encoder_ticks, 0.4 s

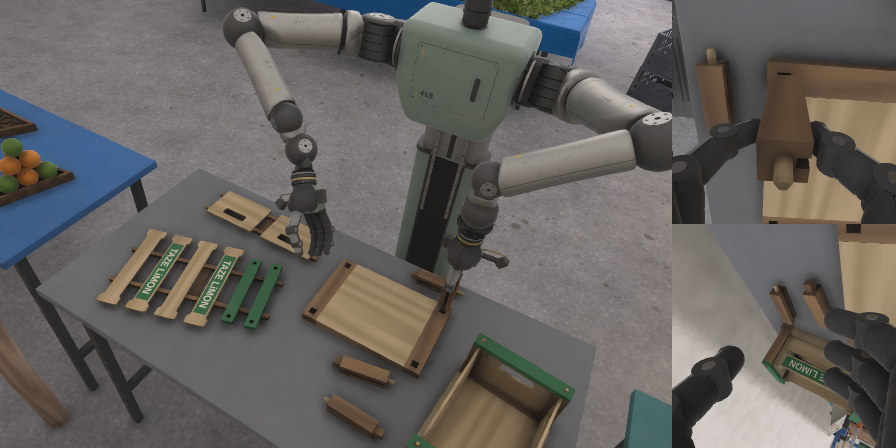R joints 100 57 -121 122 -20 -22 -35, 580 -126 1008, 58 47 -66, -81 25 -53, 53, tips 0 -36 145, 23 35 146, 0 35 147, -23 35 147. L joints 111 37 -127 122 -61 2 -11, 431 189 942, -1 -1 -100, 100 -2 -1, 22, tips 0 21 144, 23 -85 142, 0 -19 146, -23 -85 142. Torso joints 788. Base. Camera 1241 265 1827, -65 -32 -69, -49 87 6
3191,2694,667,3437,1825,1796,1654,53,0,-36,145,23,35,146,0,35,147,-23,35,147,3310,2472,600,3439,1358,2074,1924,22,0,21,144,23,-85,142,0,-19,146,-23,-85,142,788,0,0,2048

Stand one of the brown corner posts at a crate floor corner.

3190,2694,667,3437,1825,1796,1654,53,0,-36,145,23,35,147,0,35,147,-23,35,147,3297,2470,595,3436,1365,2060,1916,8,0,-5,132,23,-85,142,0,19,124,-23,-85,142,788,0,0,2048
